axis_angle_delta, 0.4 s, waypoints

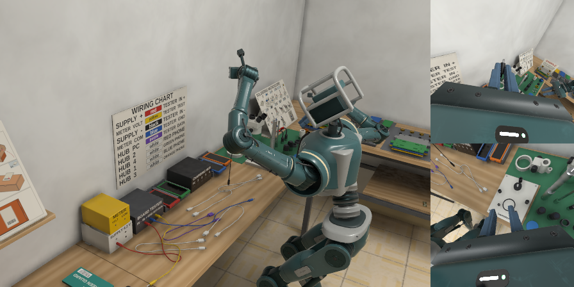R 292 -390 259, 54 39 -74, 59 -81 -1, 26. L 472 19 594, 62 -75 -22, -77 -64 -1, 9. Base. Camera -373 1605 1087, 46 -78 -43, -85 -53 4

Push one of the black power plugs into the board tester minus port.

right position: 0.0 0.0 0.0
left position: 0.0 0.0 0.0; rotation: 0.55 0.81 -0.21 0.8; gripper: 0.0
base: 0.0 0.0 0.0
